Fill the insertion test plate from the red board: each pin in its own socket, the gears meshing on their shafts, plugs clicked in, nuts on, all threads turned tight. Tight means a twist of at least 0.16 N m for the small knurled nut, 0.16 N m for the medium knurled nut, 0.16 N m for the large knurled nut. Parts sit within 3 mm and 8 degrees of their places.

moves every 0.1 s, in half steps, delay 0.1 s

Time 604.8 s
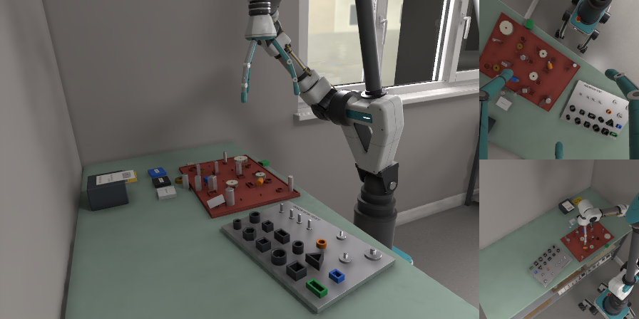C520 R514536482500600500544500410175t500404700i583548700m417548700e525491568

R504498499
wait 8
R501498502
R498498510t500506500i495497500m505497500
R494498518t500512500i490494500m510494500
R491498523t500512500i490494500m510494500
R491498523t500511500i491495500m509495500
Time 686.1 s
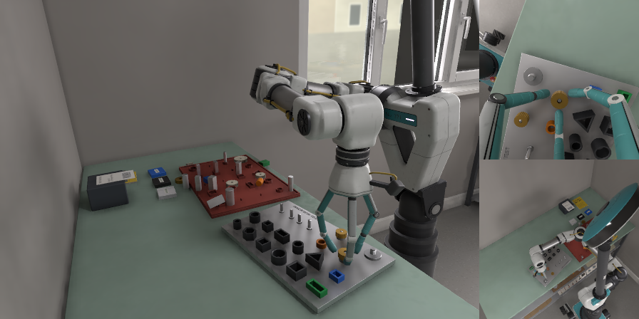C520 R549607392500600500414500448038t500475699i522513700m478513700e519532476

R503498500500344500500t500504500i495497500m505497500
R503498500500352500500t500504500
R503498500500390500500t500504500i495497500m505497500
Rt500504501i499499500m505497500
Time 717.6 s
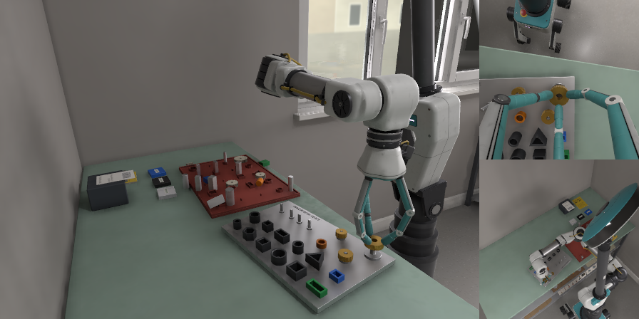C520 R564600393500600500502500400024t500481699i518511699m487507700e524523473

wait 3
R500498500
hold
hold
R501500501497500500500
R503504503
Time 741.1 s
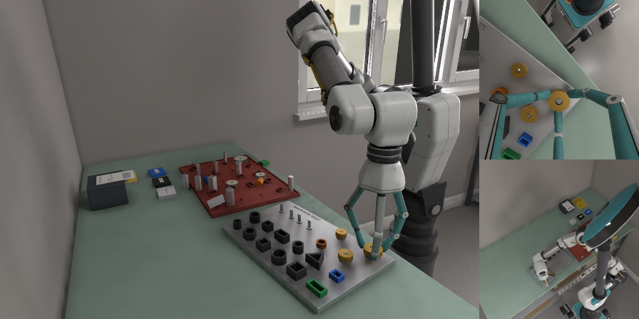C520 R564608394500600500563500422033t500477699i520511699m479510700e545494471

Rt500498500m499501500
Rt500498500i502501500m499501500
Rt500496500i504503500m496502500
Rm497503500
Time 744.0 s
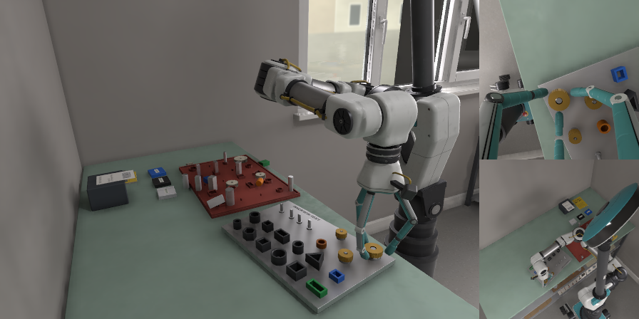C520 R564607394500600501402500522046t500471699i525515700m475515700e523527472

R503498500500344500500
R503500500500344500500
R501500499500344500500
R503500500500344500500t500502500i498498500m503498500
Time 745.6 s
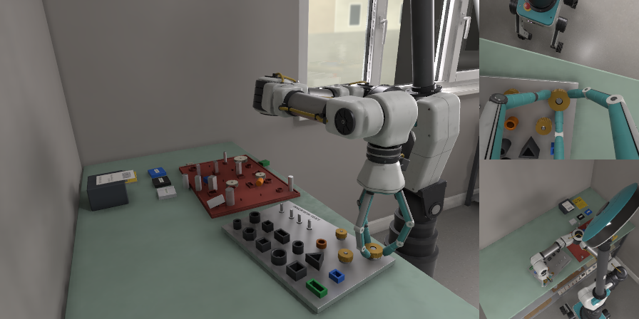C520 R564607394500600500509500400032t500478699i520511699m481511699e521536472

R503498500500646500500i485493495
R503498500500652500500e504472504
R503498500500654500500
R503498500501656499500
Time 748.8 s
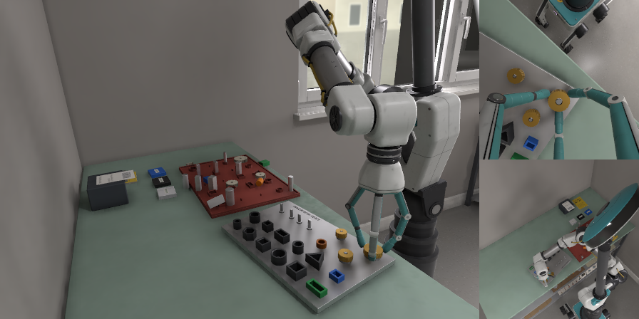C520 R565608394500600500557500418037t500474699i521512699m478512700e545494472

Ri502502500m497502500
Rt500499500i502501500
R501498499500492500500
R501498499500454500500t500499501m500501500
R503498500500412500500
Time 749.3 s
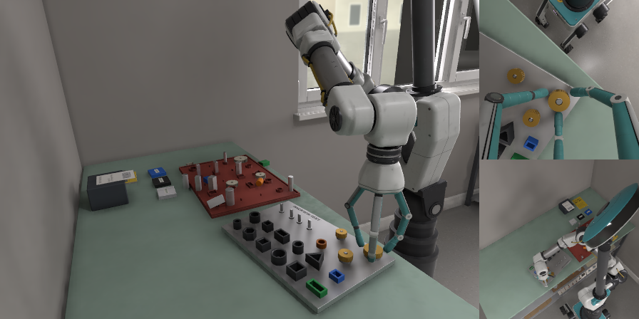C520 R564608394500600500558500419045t500471699i525515699m474514700e544494472

R503498500500376500500
R503498500500360500500
R501498499500352500500e453552504
R500498500500350500500
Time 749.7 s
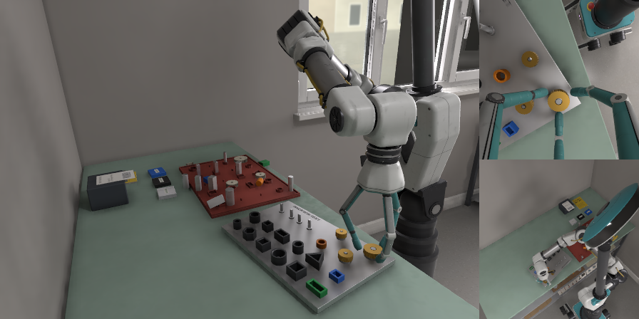C520 R565608394500600500591500459046t500471700i525515699m474514700e539500472

R500498500499350501500
R501498501499350501500
R503498500499350501500
R503498500500350500500
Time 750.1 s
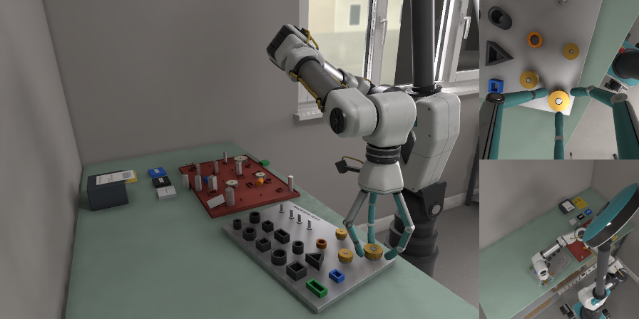C520 R565608394500600500593500537046t500471700i525515699m474514700e532507473

R501498499500350500500e476546497
R501500499500350500500t500503500i498499500m503498500
R503500500499350501500t500505500i496498500m505497500
R503498500499356501500t500505500i496498500m505497500
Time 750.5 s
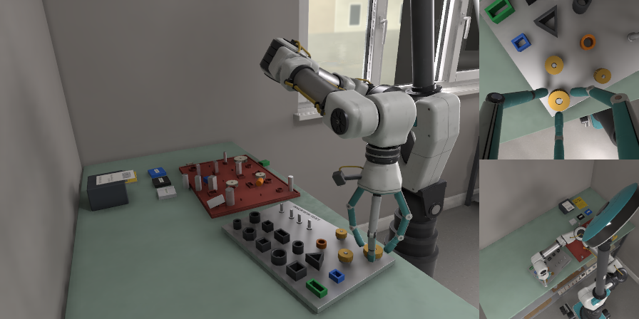C520 R564608394501600500538500593044t500472700i525514699m475514700e528515473

R501498501499394501500t500505500i496498500m505497500
R503498500500438500500t500501500i496498501m505497500
Ri496498500m501500499
Rt500503499i499499499m504499499
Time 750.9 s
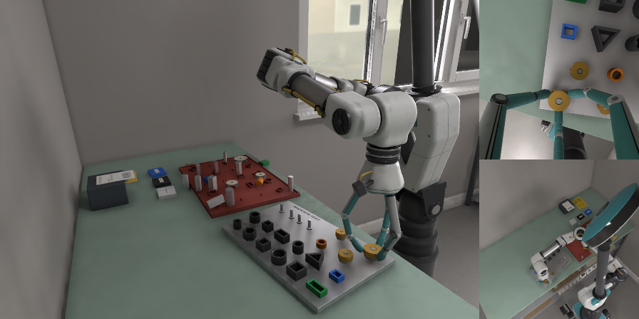C520 R564608394500600500476500597034t500476700i520512700m480510700e525520473

Rt500508498i494495497m509497497
Rt500510497i491493496m512494496
R501498499500506500500t500511497i488492496m514493496
R501498499500536500500t500516495i482488493m520489493
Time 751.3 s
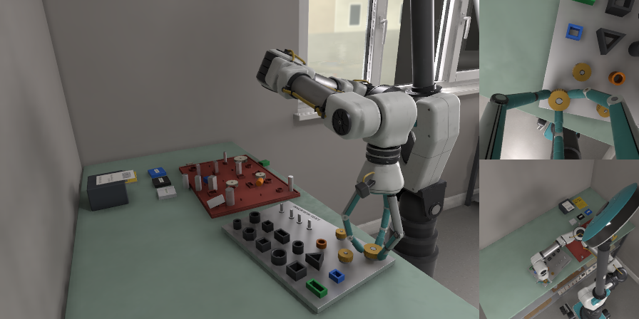C520 R565608394501600500472500596032t500478699i519512699m481510699e525520473

R503498500500572500500t500517495i480487493m522488492
R501498501500600500500m521487492
R501498501501614501500i479488493
R500498500501620501500m520486492e518464500
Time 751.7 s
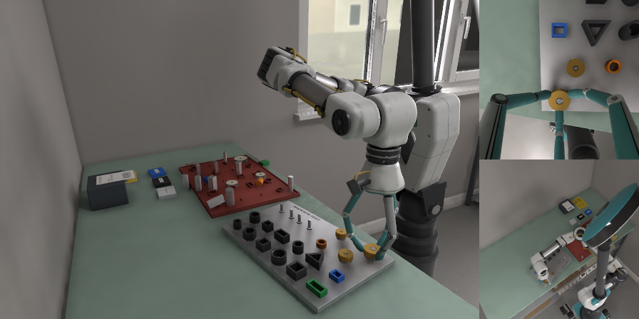C520 R565608394501600500500500600031t500478699i520511699m482511699e526518473

R501498501501618501500t500518495i478488492m522485492
R501498501500598500500t500521493i475486490m525484489
R501498501500572500500t500523492i472484488m528483488
R501498501500550500500t500524492i471483488m529482487
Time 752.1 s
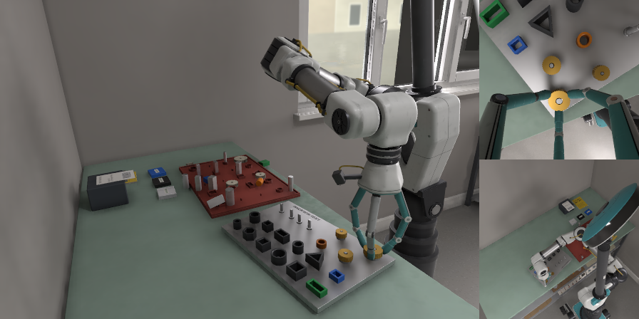C520 R565608394500600500562500578031t500478699i519511699m481510699e529512473

R501498501500540500500
R501498501500536500500
R501498501500534500500
R503498500500534500500
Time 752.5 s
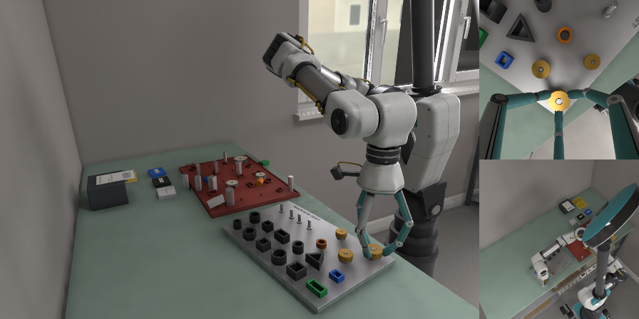C520 R565608394500600500577500564030t500478699i519511699m481510699e530511473

R503498500500534500500
R503498500500534500500
R501498501500534500500t500517495i480488492m521486492
R501498501500534500500t500516495
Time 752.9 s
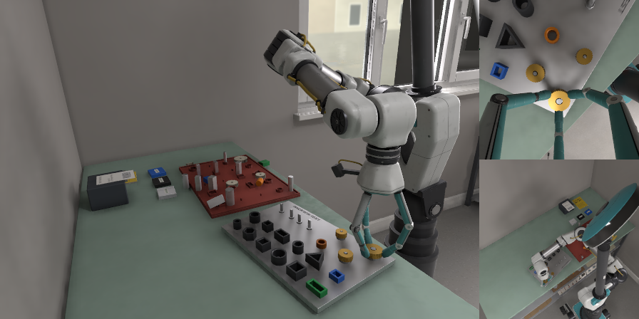C520 R564608394500600500587500549030t500479699i519511699m481510699e531509473

R501498501500534500500
R501498501501534501500m521486492
R503498500501534501500
R503498500501534501500
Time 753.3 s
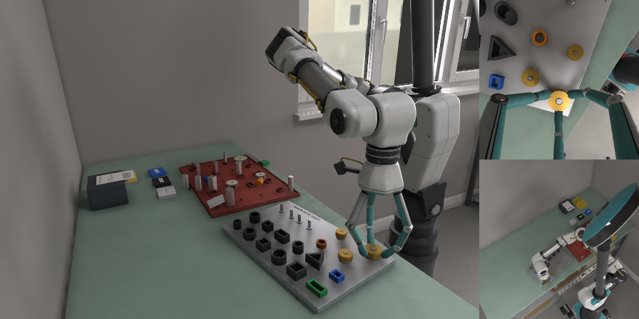C520 R564608394500600500595500530031t500478699i519511699m481510699e533507473

R501498501500534500500t500519494i477486491m524485490
R501498501500534500500t500517495i480488492m521486492
R501498501500534500500
R501498501500534500500
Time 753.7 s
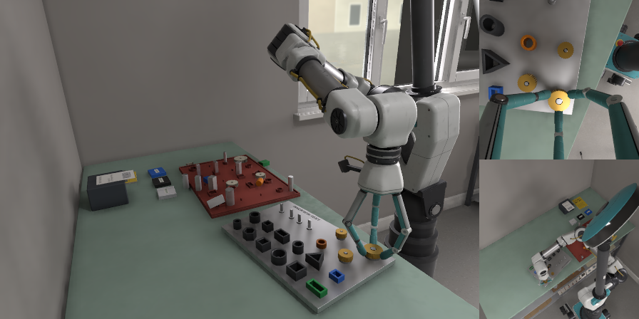C520 R564608394500600500599500515031t500478699i519511699m481510699e534506473

R503498500500534500500
R503498500500534500500
R503498500500534500500t500518495i478487492m522485491
R501496501500534500500t500520494i475486490m524483490e513482501
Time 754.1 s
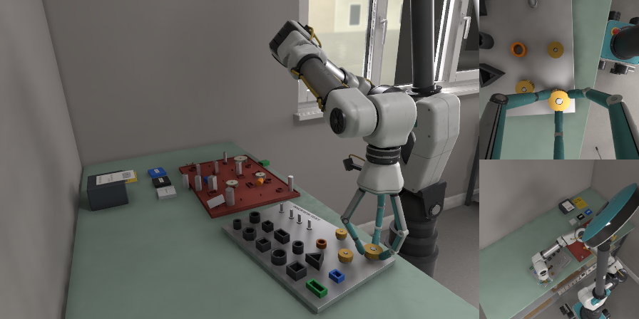C520 R564608394500600500600500497031t500478699i519511699m481510699e535504473

R501496501500534500500t500523493i472485488m527481488
R501498501500534500500t500524492i470484487m528480487
R503498503500534500500
R501498501500528500500i470485487m527479487
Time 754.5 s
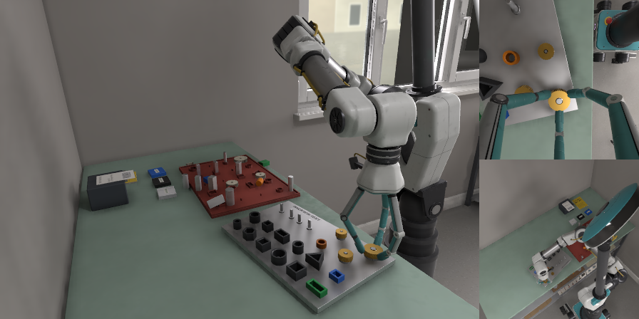C520 R564608394500600499598500479030t500478699i520510699m482511699e537501473

R503496503501522501500
R503496503501516501500i469486487
R503496503500514500500
R503496503500514500500i468487487m526477487
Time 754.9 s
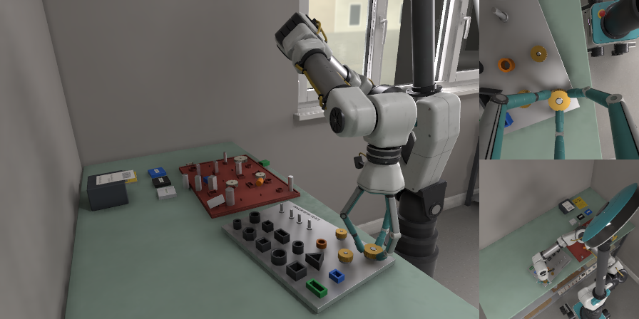C520 R564608394500600500594500466030t500478699i520510699m482511699e539500472

R503496503500512500500
R501498501500512500500
R501498501500498500500
R501498501500494500500
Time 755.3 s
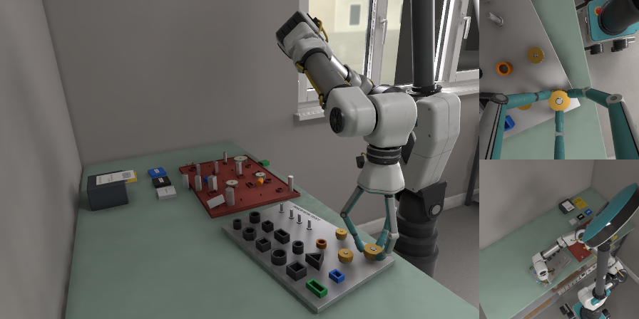C520 R564608394500600500592500461030t500478699i520510699m482511699e539499472

hold
hold
Ri468487487m526476487
Rt500513496i482493494m515487494
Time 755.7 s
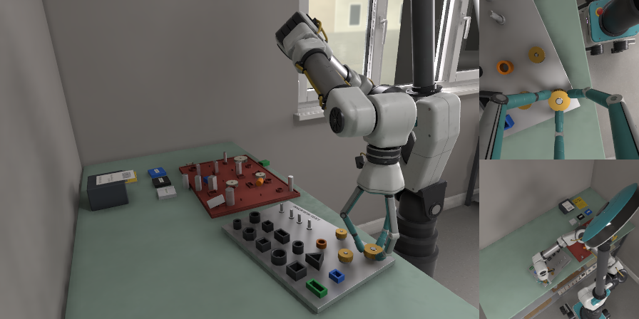C520 R564608394500600500593500464030t500478699i519511699m482511699e539500472

Rt500501500i498499500m502499500
Rt500499500i501500500m499500500
Rt500499500i501501500m499500500
Rt500498500i501501500m499500500
Rt500498500i502501500m498501500
Rt500496500i503502500m497501500
Rt500498500i502501500
R503498500t500499500i501501500m497501500
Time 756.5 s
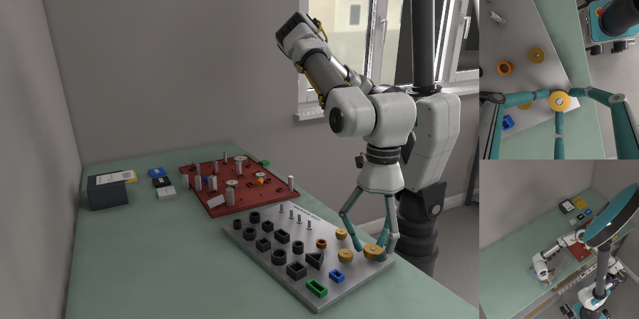C520 R564608394500600500593500463041t500473699i524513699m478513700e539500472

Rt500499500
R503488500
R501466501i501501500
R494444516500492500500t500501500i499500500m501500499
R481426545500478500500i499500500
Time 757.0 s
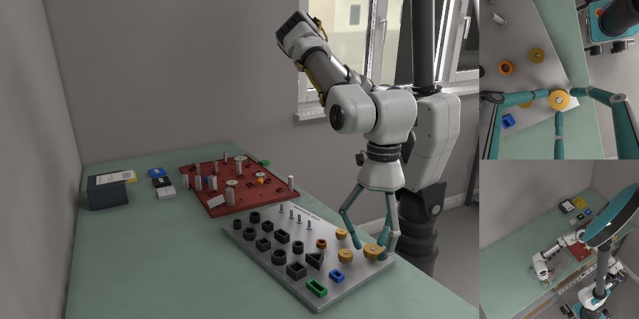C520 R564606394500600500593500463044t500472699i524514699m475514700e539499473

R465430581500460500500
R450450613500444500500
R438474635500432500500
R433490647500426500500
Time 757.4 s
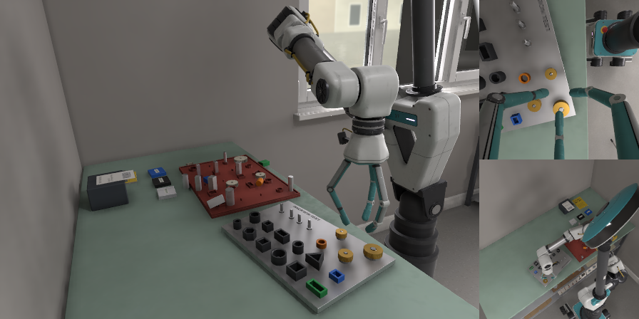C520 R559596406500600499599500483042t500473699i523514699m477514699e534495485

R431496653501422501500
R431498656501422501500e444532665
R432498654501422501500e456538667
R434500653501422501500e466546671
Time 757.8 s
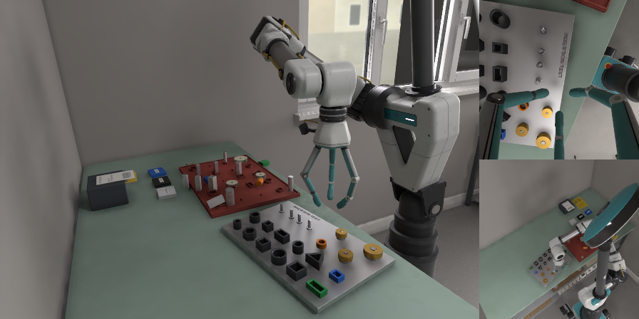C520 R548595430500600499597500524042t500473699i523514699m477514699e524498510

R434500653501422501500e477554673
R434500653501422501500e490562673
R434498653501422501500e504566675
R432498651503422503500e517570673
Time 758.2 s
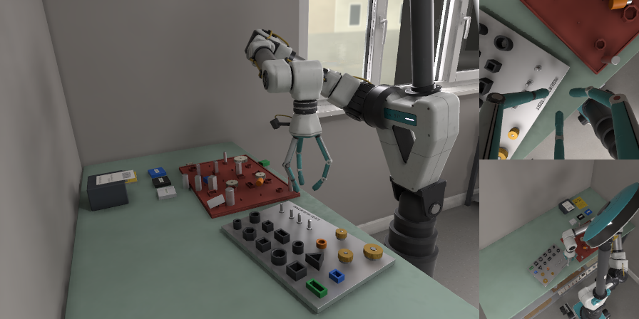C520 R536596457500600498575501566042t500473699i523514699m477514699e520508544

R432498651503422503500e531574670
R434500653503422503500e545576660
R432500651503422500500e556578657
R434498653503422500500e566578645
